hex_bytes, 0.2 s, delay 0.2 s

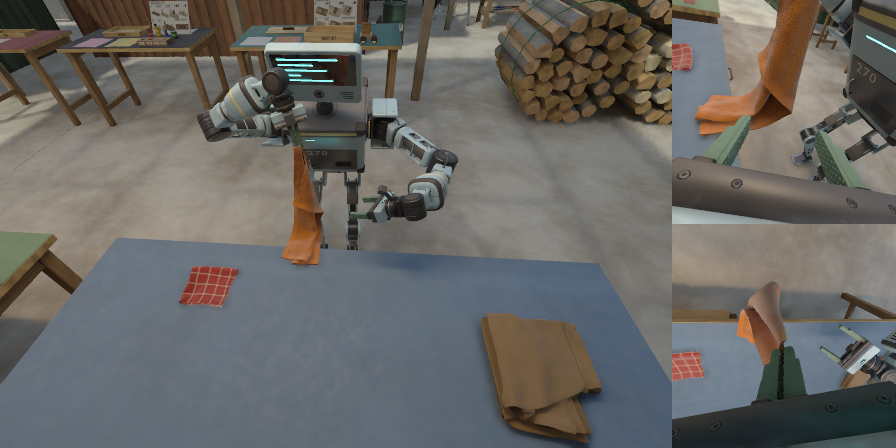R -148 562 925, 24 94 -23, 95 -19 25, 3. L 58 743 797, -77 42 48, 52 -2 85, 78. Base. Camera 1736, -3 72 69, 100 4 0

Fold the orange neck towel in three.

8047F98197F781D637F2A8277E084B7D28548204A3800800800
